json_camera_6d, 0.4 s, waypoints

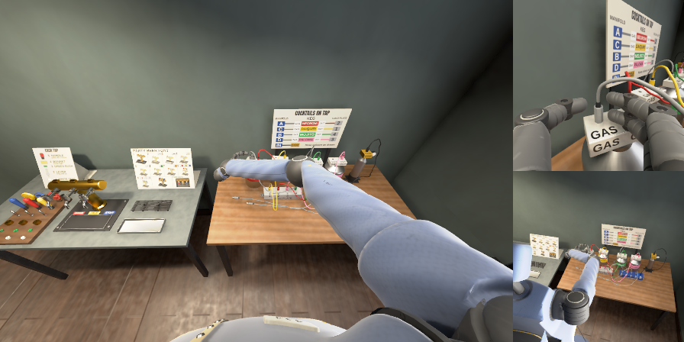R -43 -104 1148, 63 -48 61, 77 50 -39, 31, tips 0 -30 169, 15 22 170, -15 26 169. Base. Camera 970, 0 -72 -70
{"arm": {"position": [-0.043, -0.104, 1.148], "rotation": [0.120, -0.717, -0.687, 0.770, 0.504, -0.391], "gripper": 0.031, "thumb": [0.000, -0.030, 0.169], "index": [0.015, 0.022, 0.170], "middle": [-0.015, 0.026, 0.169]}, "base": [0.000, 0.000, 0.000]}

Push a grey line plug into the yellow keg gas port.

{"arm": {"position": [-0.119, -0.042, 1.035], "rotation": [0.206, -0.825, -0.527, 0.852, 0.416, -0.318], "gripper": 0.068, "thumb": [0.000, -0.046, 0.173], "index": [0.015, 0.045, 0.174], "middle": [-0.015, 0.045, 0.175]}, "base": [0.000, 0.000, 0.000]}
